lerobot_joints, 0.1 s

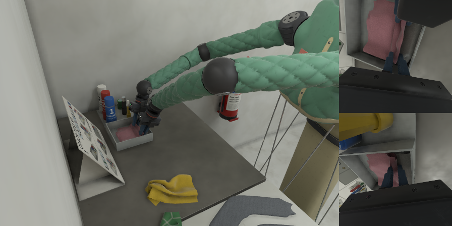R joints 52 47 -69 86 69 -57 -74, 873 -293 43, 28 29 -92, -89 -28 -36, 14. L joints 90 -3 -129 76 -110 46 -159, 843 -207 44, 39 -7 -92, -89 -28 -36, 13. Torso joints 859. Base. Camera 915 818 838, -17 -82 -55, -98 18 3
{"right_j1.pos": 52.3, "right_j2.pos": 47.0, "right_j3.pos": -68.9, "right_j4.pos": 86.5, "right_j5.pos": 69.1, "right_j6.pos": -57.2, "right_j7.pos": -74.4, "right_grip.pos": 13, "left_j1.pos": 89.5, "left_j2.pos": -2.6, "left_j3.pos": -128.6, "left_j4.pos": 75.5, "left_j5.pos": -110.0, "left_j6.pos": 46.3, "left_j7.pos": -159.5, "left_grip.pos": 12, "t1.pos": 859.3, "forward.pos": 0.0, "left.pos": 0.0, "turn_left.pos": 0.0}

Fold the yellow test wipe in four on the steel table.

{"right_j1.pos": 52.4, "right_j2.pos": 47.3, "right_j3.pos": -68.8, "right_j4.pos": 87.0, "right_j5.pos": 69.2, "right_j6.pos": -57.5, "right_j7.pos": -74.1, "right_grip.pos": 13, "left_j1.pos": 89.9, "left_j2.pos": -2.5, "left_j3.pos": -128.5, "left_j4.pos": 76.1, "left_j5.pos": -110.1, "left_j6.pos": 46.5, "left_j7.pos": -159.2, "left_grip.pos": 12, "t1.pos": 859.3, "forward.pos": 0.0, "left.pos": 0.0, "turn_left.pos": 0.0}
